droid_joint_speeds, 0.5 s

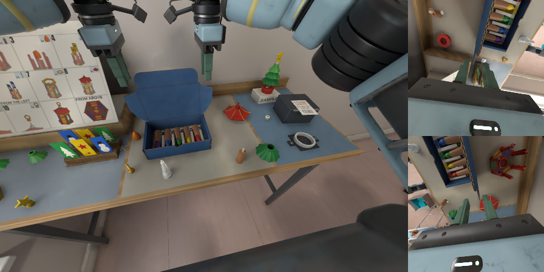R joints 143 10 -90 50 -77 105 -49, 634 -100 215, 0 0 -100, 100 2 0, 30. L joints 146 15 -94 55 -74 104 -47, 631 133 220, 0 1 -100, -100 -3 0, 30. Torso joints 296. Base. Camera 225 -15 394, 66 -12 -74, -19 -98 0

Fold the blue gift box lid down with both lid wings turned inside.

[-0.01, -0.09, -0.03, -0.33, -0.04, 0.02, -0.21, 0.72, -0.03, -0.28, -0.02, -0.51, -0.05, 0.02, -0.28, 0.73, 0.000, -0.048, 0.004, 0.048]
